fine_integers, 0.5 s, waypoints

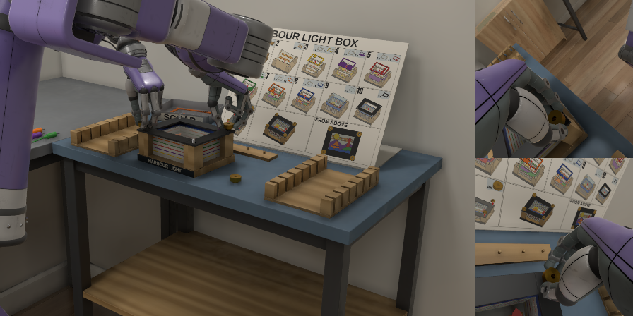R 588 6 91, -1 0 -100, 80 -61 0, 17, tips 16 32 124, 24 63 125, 6 65 125, -10 41 57. L 476 157 91, 1 0 -100, 27 96 0, 17, tips 17 -31 124, 23 -63 125, 6 -64 125, -10 -42 57. Base. Camera -526 -816 503, 77 55 -34, 59 -81 2
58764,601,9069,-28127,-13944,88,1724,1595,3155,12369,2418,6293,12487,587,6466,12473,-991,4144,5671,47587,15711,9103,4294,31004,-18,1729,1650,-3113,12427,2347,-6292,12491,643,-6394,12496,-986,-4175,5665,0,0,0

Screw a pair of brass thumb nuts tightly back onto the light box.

58731,470,9028,-22538,-21890,143,2459,1617,2851,12399,2421,6738,12500,585,6849,12475,-991,4145,5896,47526,15553,9025,-5255,30900,-19,2550,1654,-2597,12450,2355,-6800,12521,645,-6878,12506,-985,-4056,5814,4,-3,-1
